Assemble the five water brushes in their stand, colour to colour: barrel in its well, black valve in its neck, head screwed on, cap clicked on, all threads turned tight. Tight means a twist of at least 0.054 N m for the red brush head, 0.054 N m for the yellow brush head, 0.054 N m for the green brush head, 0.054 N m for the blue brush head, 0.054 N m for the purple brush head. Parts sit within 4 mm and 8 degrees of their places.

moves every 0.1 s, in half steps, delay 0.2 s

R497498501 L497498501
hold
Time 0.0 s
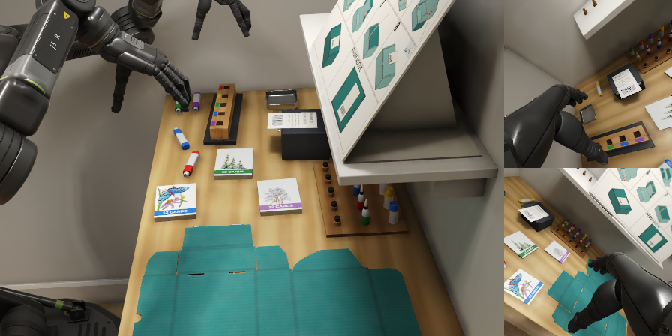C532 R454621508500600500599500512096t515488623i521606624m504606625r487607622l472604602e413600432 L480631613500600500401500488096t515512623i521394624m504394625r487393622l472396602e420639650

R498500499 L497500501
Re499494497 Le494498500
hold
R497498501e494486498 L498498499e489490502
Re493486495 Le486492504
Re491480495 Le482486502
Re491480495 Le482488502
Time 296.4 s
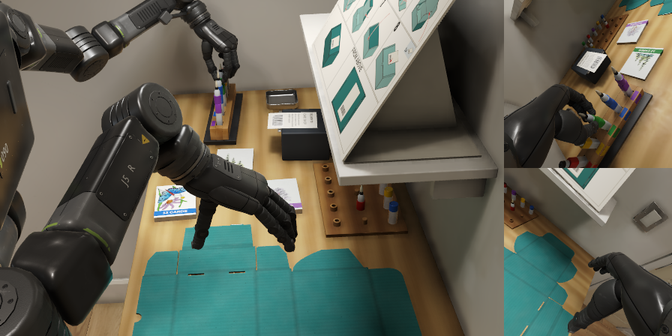C532 R494630425500600500600500509096t515488623i521606624m504606625r487607622l472604602e449593345 L477664628500600500414500550007t519464624i524439626m506443624r490457556l478458551e403630592

hold
L499498498
L499498498500506500500t496483494
L499498498500516500500
L499496498502526499500
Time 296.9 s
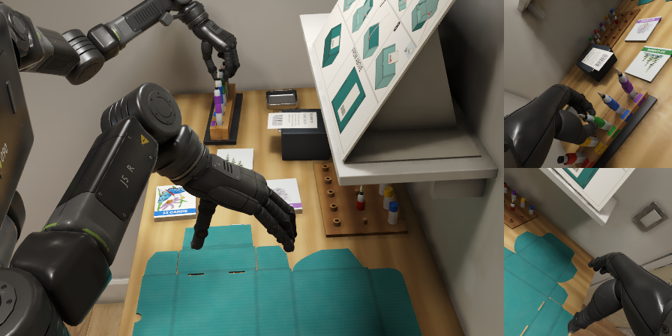C532 R494630424500600500600500509096t515488623i521606624m504606625r487607622l472604602e449593345 L476664628500600500408500539008t517464624i524440625m506442624r490457556l478458551e400632591

L499496498502528499500
L499498498500524500500t495483493
hold
hold
hold
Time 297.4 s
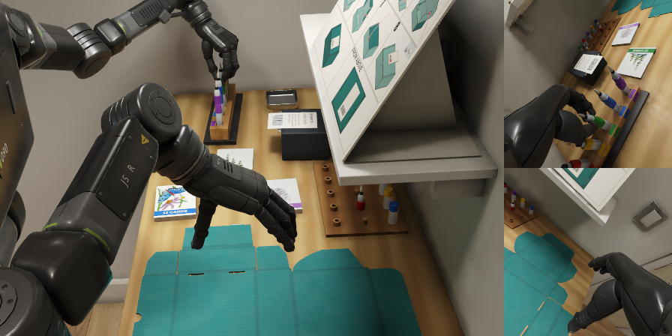C532 R494630425500600500600500509096t515488623i521606624m504606625r487607622l472604602e449593345 L477664628501600500417500555007t517464624i524439625m506443624r490457556l478458551e405629592

hold
hold
L499496496501502502500
hold
hold
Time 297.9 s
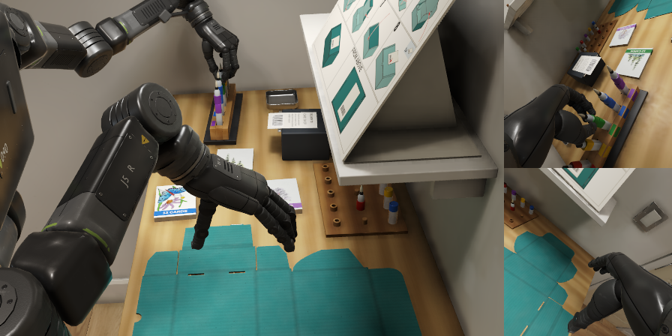C532 R494630424500600500600500509096t515488623i521606624m504606625r487607622l472604602e449593345 L477664628501600500417501556007t515464624i524439625m506443624r490457556l478458551e405628592

L497496497500488500500i498512496m500503499
L497496497500474500500t497487495i498510497m500502499
L497498497500466500500t497489496i498509497m500501499
L499498498502460499500t498491497i498508497m500501499
L499496498502462499500t500492497
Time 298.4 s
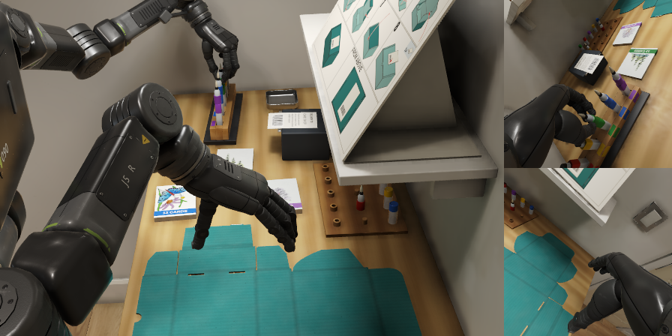C532 R494631424500600500600500509096t515488623i521606624m504606625r487607622l472604602e449593345 L476664628500600500411500547008t513464624i524439626m506442624r490457556l478458551e401631591

L499496498500468500500t501494498i499506498m500501500
L499496498500482500500t501498500i500502500
Lt501500500i500499500m500499500
Lt501500500i500498500
Lt500501500i500497500m500498500
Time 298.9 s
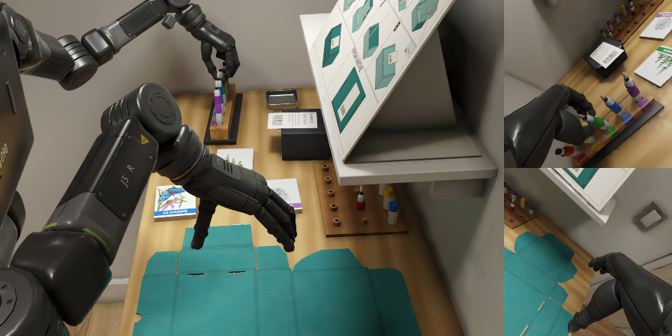C532 R494630424500600500600500509096t515488623i521606624m504606625r487607622l472604602e449593345 L476664628500600500403500522009t511465624i524440625m506441625r490457556l478458551e396635590

Lt500502500i500497500m500497500
Lt501506500i500494500m500494500r500501501l500501501
Lt502508500i500494500m500493500r500501502
Lt502507500m500494501r500501505l501502505
Lr500501504l501501504
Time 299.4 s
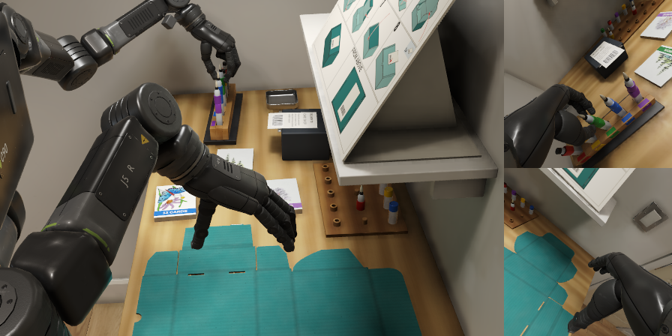C532 R494630424500600500600500509096t515488623i521606624m504606625r487607622l472604602e449593345 L476664628500600500403500522019t512469624i524434625m506436624r490458556l478459551e396635590

Lt501502500r500501507
Ll501501503
Lr500501505
Lt501501500r500500502l500501503
hold
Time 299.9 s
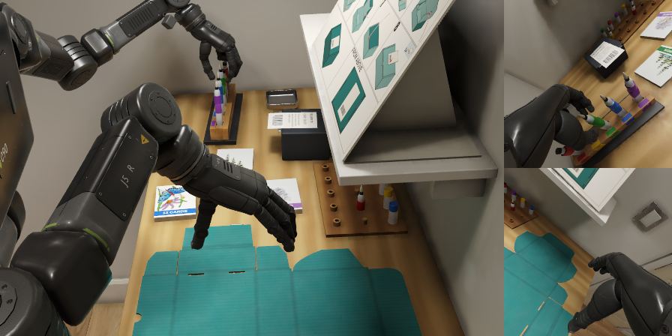C532 R494630424500600500600500509096t515488623i521606624m504606625r487607622l472604602e449593345 L476664628500600500403500522028t514475624i524431626m506431625r490459564l479460556e396635590

hold
Lt500495500i499506500m500505500
Lt500489500i499511500
Li500506500m500505500
Lt500497500i500506500m500505500
Lt500500501i500501500m500505500
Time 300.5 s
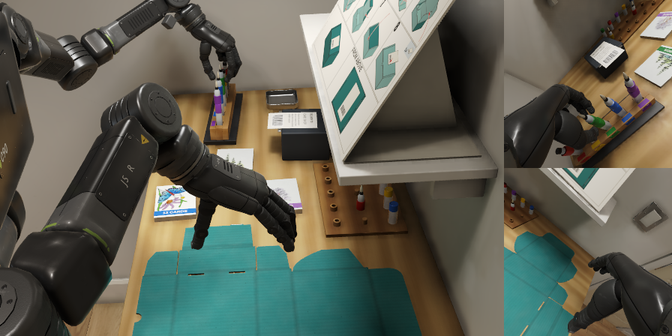C532 R494630424500600500600500509096t515488623i521606624m504606625r487607622l472604602e449593345 L476664628500600500403500522020t515471624i524436626m506435625r490459566l479461559e396635590

Lt500497499i499504499m500502499
Lt501492497i499505498m500502498r500500497l501499498
hold
L499498498500496500500t501492498i499506498m500503499l501499497
L499498498500492500500t501492498i499507498r500500497
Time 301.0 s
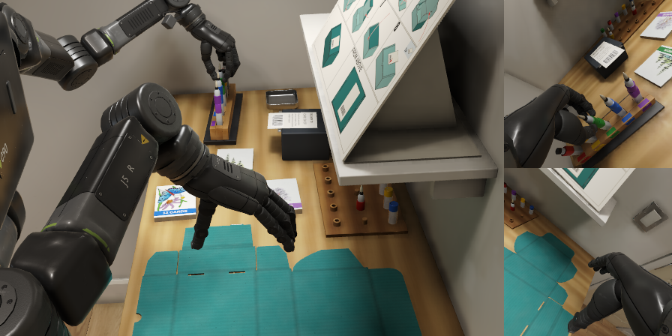C532 R494630424500600500600500509096t515488623i521606624m504606625r487607622l472604602e449593345 L476664628500600500403500522011t515466624i523440626m506440625r490459565l479461559e396635590

L499498498500488500500t501490498i499508498m500504499l500500498
L501496498500486500500t501488496i499509497m500504498r500500497l500500498
L501496498500490500500t501494498i499504499m500502499r500500499l500500499
L499498498t501500500i500499500m500499500r500500502l500500501
Lt501501500i499498500r500500502
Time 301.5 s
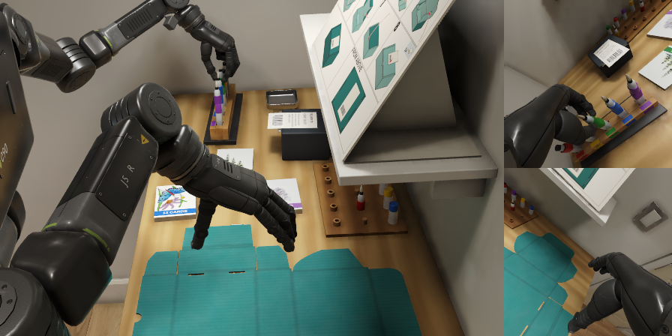C532 R494630424500600500600500509096t515488623i521606624m504606625r487607622l472604602e449593345 L476664628500600500401500515009t514465624i524441625m506441624r491459561l479460555e395636589

Lt500502500i500498500m500498500
Lt500502500i500498500m500497500
Lt500503500i500497500m500497500
Lt500506500i500493500m500494501r500500502l500500502
Lt500506500m500494501
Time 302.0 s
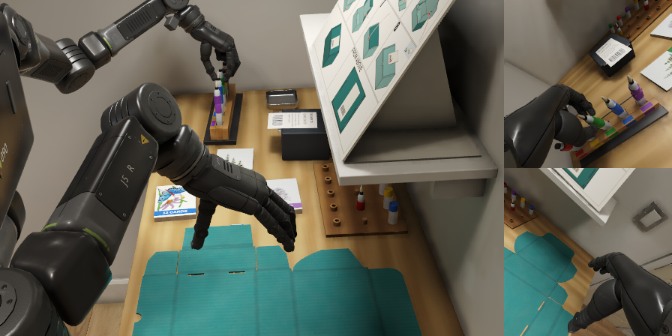C532 R494630424500600500600500509096t515488623i521606624m504606625r487607622l472604602e449593345 L476664628500600500401500513015t515468624i524438626m506438624r491460562l479460556e394637589

hold
Lr499500502l500500502
Lt501501500
hold
Lr500500501
hold
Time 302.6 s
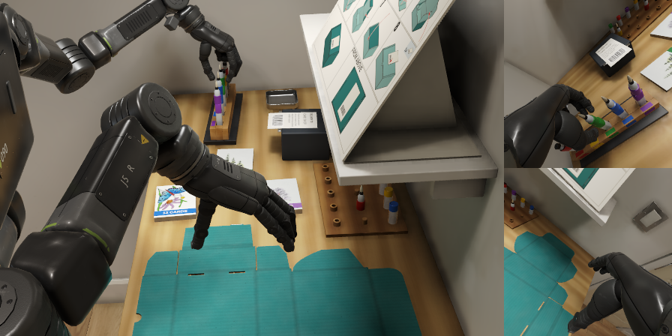C532 R494630424500600500600500509096t515488623i521606624m504606625r487607622l472604602e449593345 L476664628500600500401500513028t515475624i524431626m506432625r490460566l478460559e394637589

hold
L503472489
L506444477499498504500
L509422460498498507500
L515414444498498509500
L522414429498498509500
L526420422498496509500t500501500i500499500m500499500
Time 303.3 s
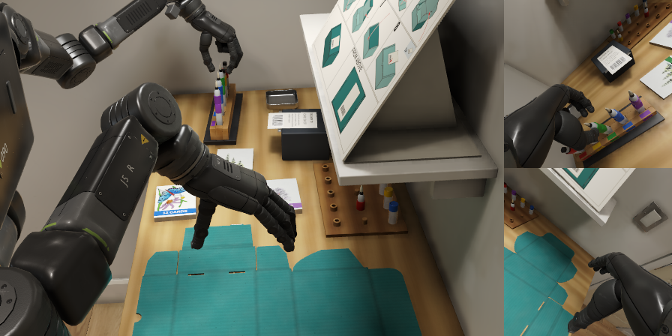C532 R494630424500600500600500509096t515488623i521606624m504606625r487607622l472604602e449593345 L477655624498600499401498512028t515475624i524431626m506432625r490460566l478460559e395634591

L529434417500494506500
L535444411502492499500
L545474408503488489500e528522482
L549504409505484480500t500501500e519546470
L552530419505482474500
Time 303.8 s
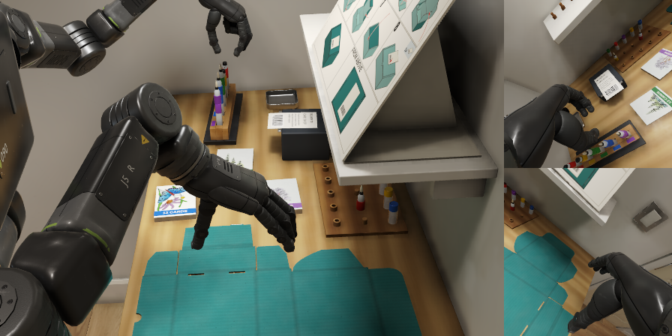C532 R494630424500600500600500509096t515488623i521606624m504606625r487607622l472604602e449593345 L486636602493600500400493507030t515475624i524431626m506431625r490460566l478460559e403630592

L553546429503482468500m500499500
L554556435497484466500
L555558437490488465500i500499500
L561558437487490468500
L568554439486490473500t500501501
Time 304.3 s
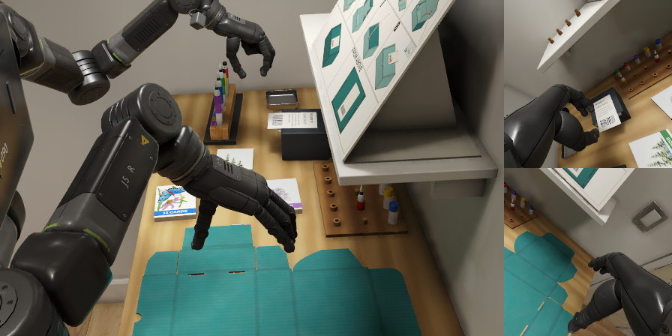C532 R494631424500600500600500509096t515488623i521606624m504606625r487607622l472604602e449593345 L499644584516599502402516492031t515476624i524430626m506430625r490460566l478460559e403644582

L576552445486488481500
L581550450488486487500t500501500
L588546459492484494500
L592546466498484499500
L594542471501484502500
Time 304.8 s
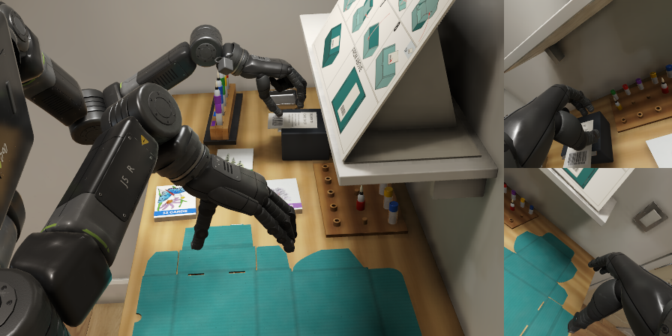C532 R494630424500600500600500509096t515488623i521606624m504606625r487607622l472604602e449593345 L519659569536593494408534479032t515477625i524430626m506430625r490460566l478460559e409658565

L589540477502484506500
L576534483504484505500
L561528489504488505500
L546522495503492503500
L533516499503494503500
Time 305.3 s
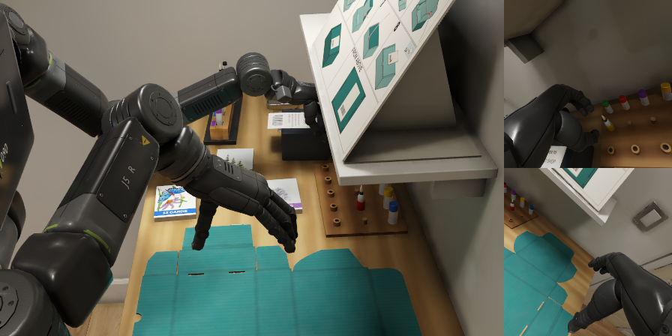C532 R494631424500600500600500509096t515488623i521606624m504606625r487607622l472604602e449593345 L542670561535594498412532466033t515477624i524430626m506430625r490460566l478460559e429657550

L516510500
L504502501
hold
hold
L498498501
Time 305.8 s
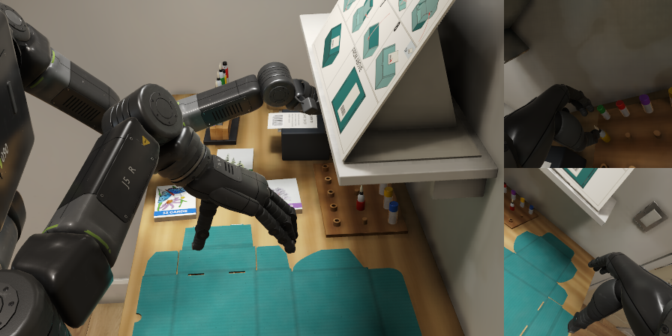C532 R494631424500600500600500509096t515488623i521606624m504606625r487607622l472604602e449593345 L550674560532595501412531463033t515477624i524430626m506430625r490460566l478460559e436653546

hold
hold
L499498502
L497498505
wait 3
L499516498499500513500
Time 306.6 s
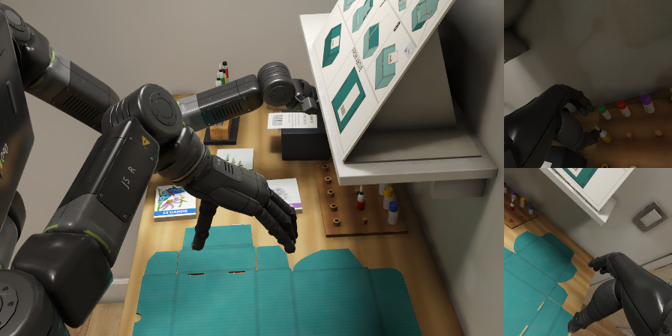C532 R494631424500600500600500509096t515488623i521606624m504606625r487607622l472604602e449593345 L549674561532595501412531463033t515477624i524430626m506430625r490460566l478460559e436653546

L499534498499500525500
L501542498499500532500
L502544499499500532500
L502542501500500529500
L502538501499500527500
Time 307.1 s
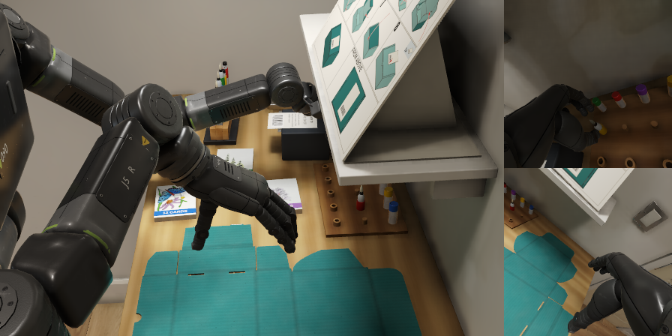C532 R494631424500600500600500509096t515488623i521606624m504606625r487607622l472604602e449593345 L549682561516599500408515463033t515477624i524430626m506430625r490460566l478460559e443647545

L500520500500500516500
hold
hold
L498498501t500497500i500504500m500503500
Lt500492500i500509500m500509500
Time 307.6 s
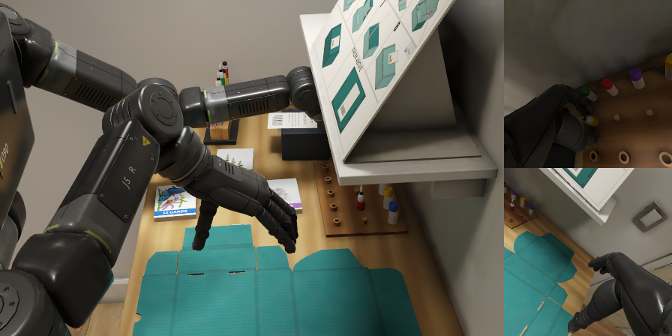C532 R494631424500600500600500509096t515488623i521606624m504606625r487607622l472604602e449593345 L549689561500600500407500463033t515477624i524430626m506430625r490460566l478460559e448642544

Lt500488500i500511500m500511500
Li500506500m500506500
Lt500497500i500504500m500504500
hold
Lt500497499i499504499m500503499r500500498l501500499
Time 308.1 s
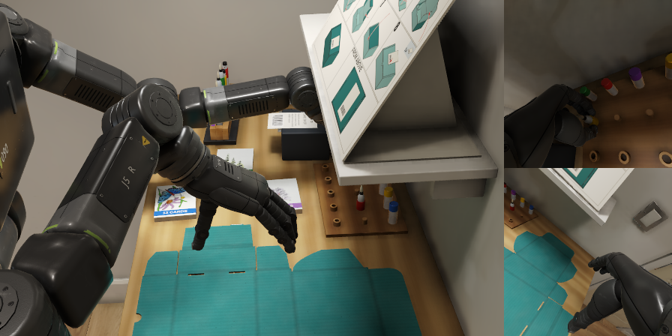C532 R494631424500600500600500509096t515488623i521606624m504606625r487607622l472604602e449593345 L549689561500600500407500463012t515467624i524439626m506439626r490460566l478460559e448642543

Lt501495498r500500497l501500497
Lt501494499i499504499m500503499
Lm500503499r500500497
Lt500495499r500500497l500500498
Ll500500498
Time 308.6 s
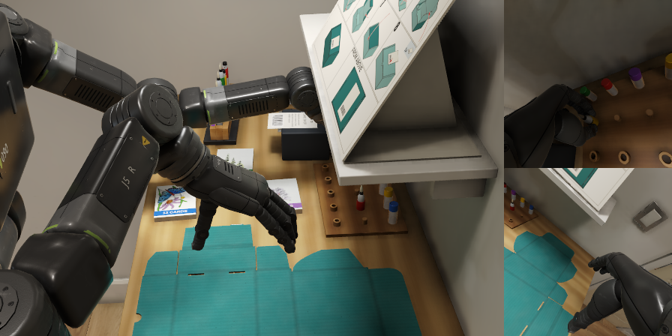C532 R494631424500600500600500509096t515488623i521606624m504606625r487607622l472604602e449593345 L549689561500600500407500463010t515467624i523441626m506441625r490460563l479460556e448642543

Lr500499498l500499498
hold
L496490501499500496500
L494476502500500485500r500499499l500500499
L490466501500500477500
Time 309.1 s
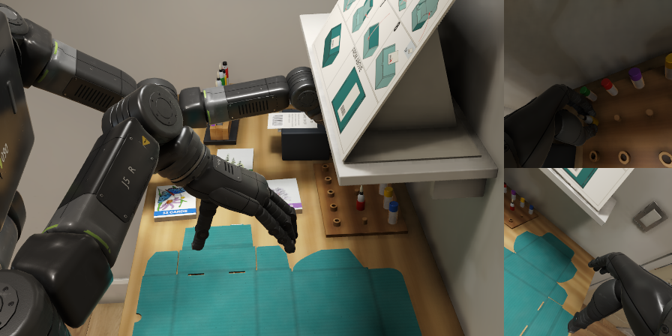C532 R494631424500600500600500509096t515488623i521606624m504606625r487607622l472604602e449593345 L549689561500600500407500463010t515467624i523441626m506442625r490459560l479459554e448642543

L485464500501498473500
L473462499504498472500
L455462496508494471500
L445460497512490470500
L438462503513484471500
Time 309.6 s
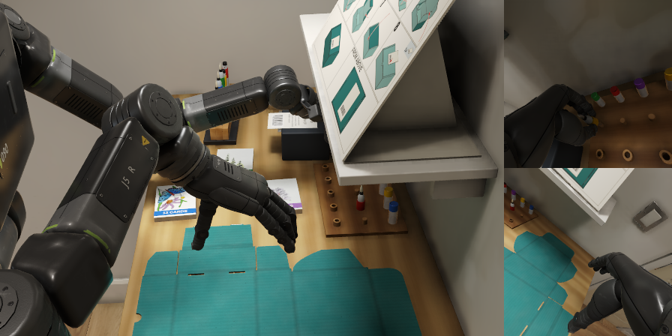C532 R494631424500600500600500509096t515488623i521606624m504606625r487607622l472604602e449593345 L546680561522598503410521462010t515467624i523441626m506442625r490458559l478460553e438652545

L438460517510478476500
L436458532507472481500
L438458545503466489500
L440460554499464496500
L443462564496462499500
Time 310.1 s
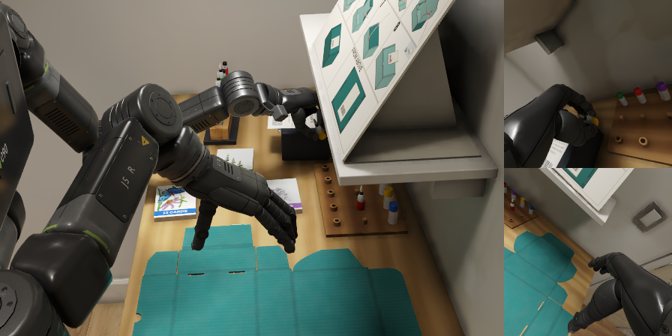C532 R494631424500600500600500509096t515488623i521606624m504606625r487607622l472604602e449593345 L531669565540590517425543450010t515467624i523441626m506442625r490458559l478460553e420664543

L447466569492462502500
L449470570491462505500
L450472574493462504500
L451476578492462502500
L452478580494462500500
